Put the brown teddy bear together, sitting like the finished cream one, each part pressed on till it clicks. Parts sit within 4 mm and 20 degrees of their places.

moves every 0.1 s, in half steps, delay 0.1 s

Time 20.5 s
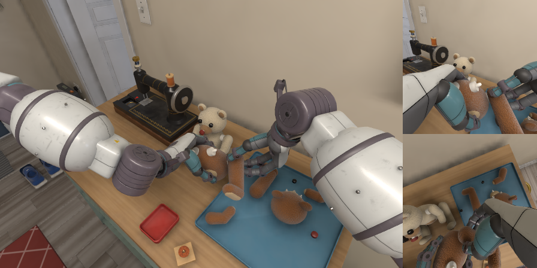C543 R519626356420558516560580507037t521529653i530587654m506587654e580595237 L499633360563578508503508400082t519491653i530389655m505389655e363552355

L498502501
Rt504537488i499476493m500487496
Rt501513498i500492499m500496499 Lt501449489
Rt500499500i500501500m501500500
Rm500501500
Ri500501500
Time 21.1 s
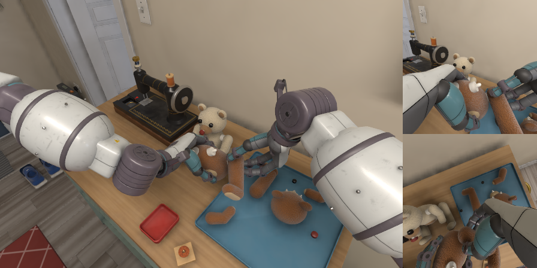C543 R520626356420559516560580507040t520527653i530587655m506588655e580595237 L499633360563577508503508400081t518491653i530389655m505389655e363552355

Rt500500499i500501500m500501500
R504498498t500497500i500503500m500504500
R520488496t500492500i500507500m500507500
R541474493502498499500t501491500i500510500m500509499
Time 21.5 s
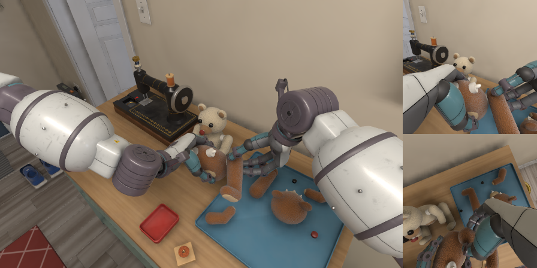C543 R521625355420558516560580507044t520526653i530590654m506590655e580595236 L499633360563578508503508400081t515490653i530389655m505388655e363552355

R550470495505486496500t501491500i500511500m500509500 L499498498504506500500
R550478500510470493500t501495500i500506500m500505500e503486497 L497498499508512499500
R537488504514460492500e500492500 L492494501518524496500
R522496506515456489500i500499500e497498503 L487490501526536495500
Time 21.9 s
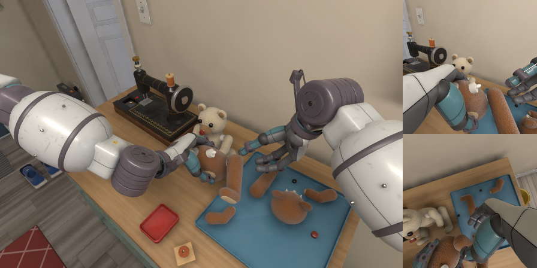C543 R531620354421560507561577520063t521517653i530601654m506600655e581593235 L499633360563577507497512401081t515490653i530389655m505388655e359555355

R510498507517454488500 L483484501530542493500
R507504506517454488500 L479482498530542493500t504450489m501519497
R508506508515454489500 L478478499532542493500
R505508507515456489500 L478476499532544493500
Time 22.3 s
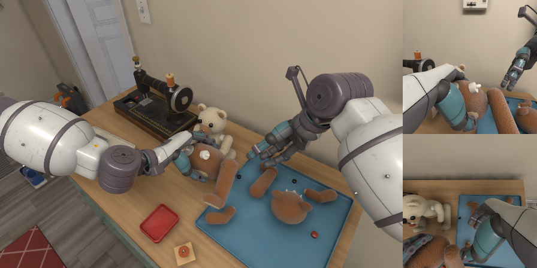C543 R533620355426566491556569545063t521516653i530600654m506600655e580593237 L496630360567574505472531409081t514490653i530389655m505388655e346562352

R501508508515456489500 L475474502530544493500
R501508506516456491500e494502511 L474472501530544493500
R500510504516456491500 L472472501529542492500t508449490i499534496
R500510504515458489500 L471472499529542492500
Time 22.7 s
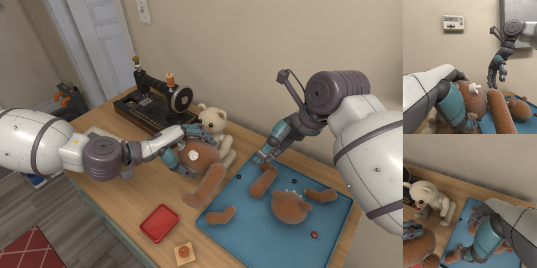C543 R535622356437574475542559569063t521516653i530600654m506600655e578594240 L492625360571571500448551432081t512491652i531390655m506388654e328573346

R498510505513458490500 L472470501532544493500
R496512506514460492500 L474472501530544493500
R498514505512464493500 L474474501526538495500
R497512503512468493500 L475478502524534496500
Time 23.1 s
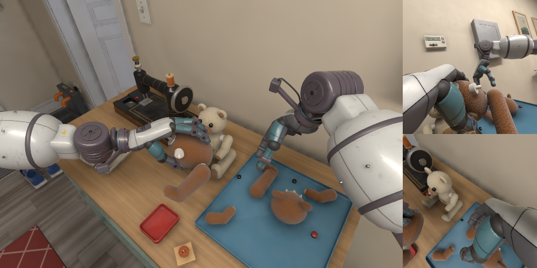C543 R535625356452581466522548585063t521516653i530600654m506600655e576596243 L486619359573568493434566464081t513491653i531390655m506389654e318585340

R497510503512468493500 L475474502524534496500t509449490m500518498
R495512504512464493500e495500509 L472470501526538495500
R495514504513460490500 L471466500528542494500
R495514502513460490500 L474468501530544493500
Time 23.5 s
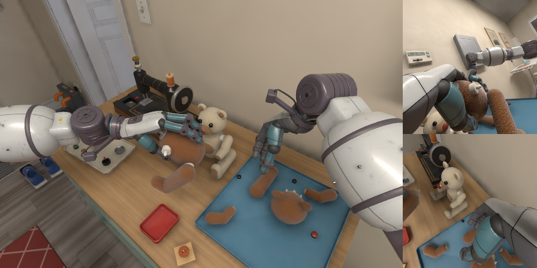C543 R535628357468587463498538592063t521516653i530600654m506600655e575598245 L480614359572568487431572499081t514491653i531390655m506389654e315591338

R495516502514460492500 L474468501530544493500
R495520502514460492500 L476470500530542493500
R495520502514462492500 L476470500531542495500
R494518501511462491500 L476468500531544495500
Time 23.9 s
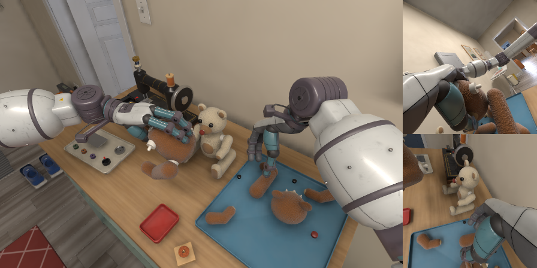C543 R535631358484592465476531592063t521516653i530600654m506600655e574600246 L475608359570568481439572532081t515491653i531390655m506389654e318589340

R494518501511462491500 L476468500531544495500
R492522501512462493500e497506503 L478470501531544495500
R494522501512464493500e499510498 L478472501530542498500
R496522500512464493500e499514498 L479472498530542498500
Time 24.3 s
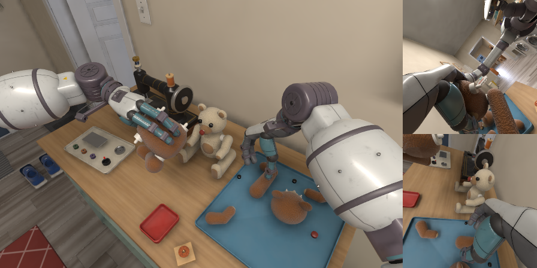C543 R534636359499596471453525584063t521516653i530600654m506600655e573603247 L469602358567570476457563565081t515491653i531390655m506389654e324584344

R494524501512466493500 L481472497531544497500
R494526501512466493500 L484474498531544495500t508449490
R496528500510470493500 L487476499531544495500
R497532499507482495500 L488482499531542497500
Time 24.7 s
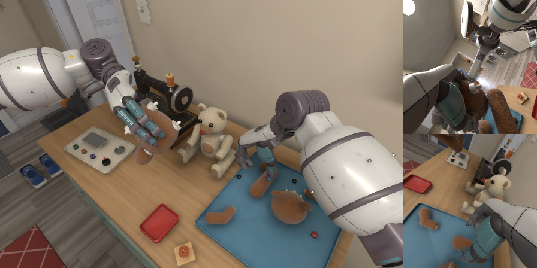C543 R533642359513598483432521570063t521516653i530600654m506600655e573607247 L464597358560574472486545588081t515491653i531390655m506389654e334575350

R498528501503492497500 L493484499530538498500
R498522501502496499500 L497490499522528499500
R498514501 L500494500513518499500
hold
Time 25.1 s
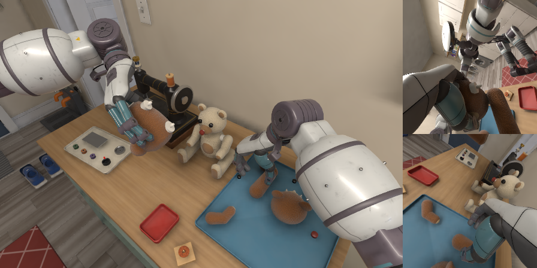C543 R533647359516598486428521566063t521516653i530600654m506600655e573610246 L462595358555578472510528596081t516491653i531390655m506389654e341570352

hold
L497498499501500502500
hold
R504506498
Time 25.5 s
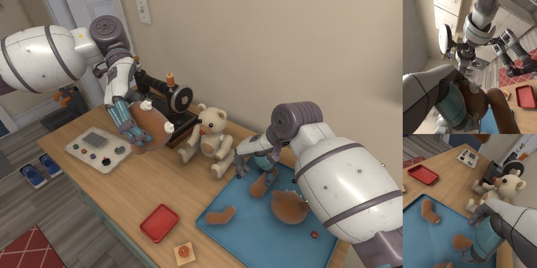C543 R533648359515598486428521566063t521516653i530600654m506600655e573610246 L462594358555579472512526596081t516491653i531390655m506389654e341570352

R509524496498500501500
R513542494
R514554492e506522484
R513554490t500503500i500497500m500497500e506520484
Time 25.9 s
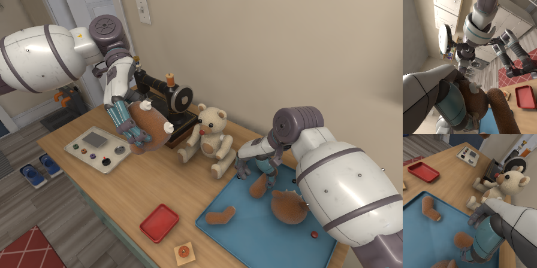C543 R534652359515598485428521566063t521516653i530600654m506600655e573613245 L462594358555579472512526596081t516491653i531390655m506389654e341570352

R510540493t500505500i500495500m500495500
R505522496m500495500
Rt500504500i500495500m500495500 L500500500
R500502500t500501500i500499500m500499500
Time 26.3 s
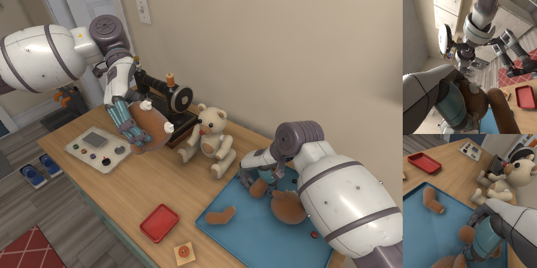C543 R536661357515598485428521566055t522520653i530596655m506595655e574616243 L462594358555579472512526596081t516491653i531390655m506389654e341569352

Rt500511499i499492499m500496499
Rt502525495i499484497m500492498
Rt503540488i499473493m500486496
Rt505543484i500471491m500484495
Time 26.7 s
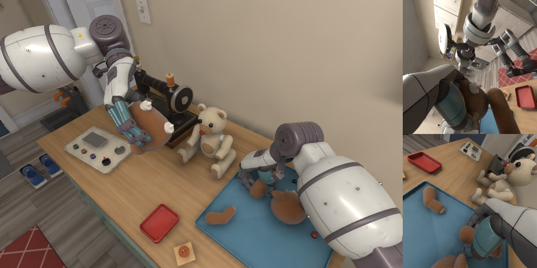C543 R536661357515598485428521566041t522529652i530590654m506591654e574617243 L462594358555579472512526596081t516491653i531390655m506389654e341569352

Rt505543484i500469491m500484496
Rt505544484i500469491m501484496
Rt505545483
Rt505546482
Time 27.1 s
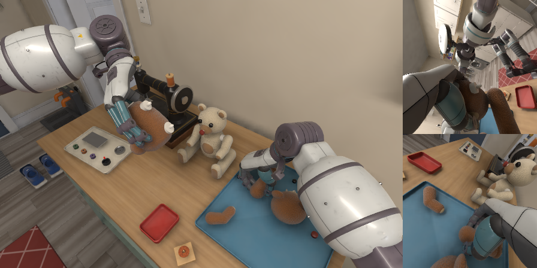C543 R536661357515598485428521566037t522529653i530586654m506587653e574616243 L462594358555579472512526596081t516491653i531390655m506389654e341569352

hold
R500500500 Lt505449489
R500488500
R500470500
R496436500
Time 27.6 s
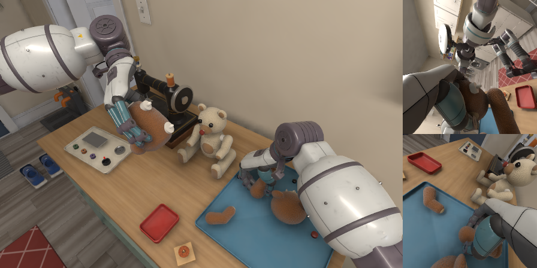C543 R536661357515598485428521566037t522529653i530586654m507587654e574616243 L462594358555579472512526596081t516491653i531390655m506389654e341569352

R490404498500498500500e502450510
R486384498502496505500e503446507
R482382495504496514500e502456505
R478388494506494519500e502468504
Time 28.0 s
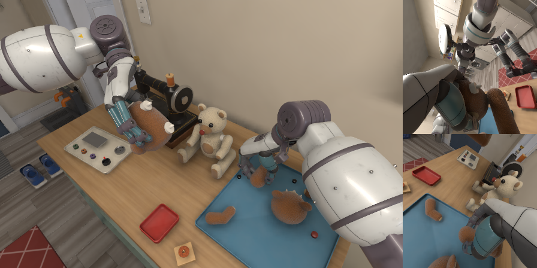C543 R534639357513598487426518565036t521530653i531586654m507586654e575606244 L462594358555579472512526596081t516491653i531390655m506389654e341570352

R475388493509492525500e501478502
R469390494509490531500e499488503
R464392492510488533500e496494506
R459396492511488535500e494504507
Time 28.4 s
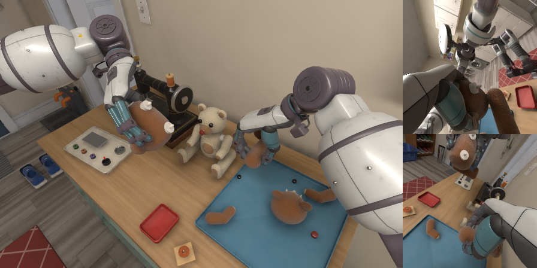C543 R527615356494600494420499560036t521530653i531586654m507586654e575602245 L462594358555579472512526596081t516491653i531390655m506389654e341570352

R455398492512486538500e492508512
R447404493513486540500t507546481e489520514
R440410494514486542500e485526520
R432422495513484545500e479536522
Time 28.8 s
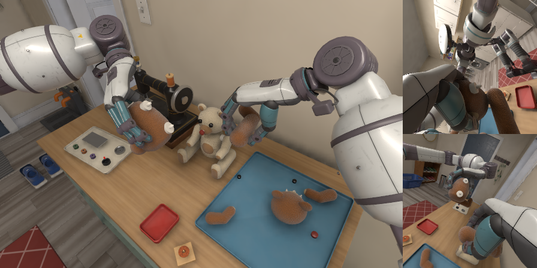C543 R516593354468595502419471550036t522530653i531586654m507586654e572605248 L462594358555579472512526596081t516491653i531390655m506389654e341570352

R424434496513484545500
R410458500513486540500
R400482502510488533500
R414506503507492521500e474550520
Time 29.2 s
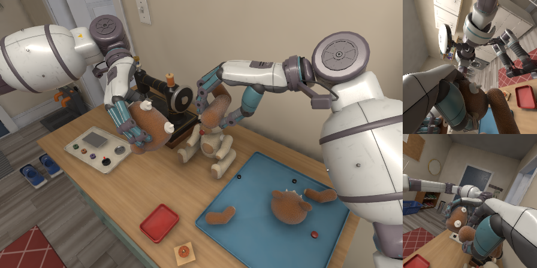C543 R501581354444583506425447539036t522530653i531586654m507586654e568612252 L462594358555579472512526596081t516491653i531390655m506389654e341569352

R441516504
R472514501
R491506500
hold
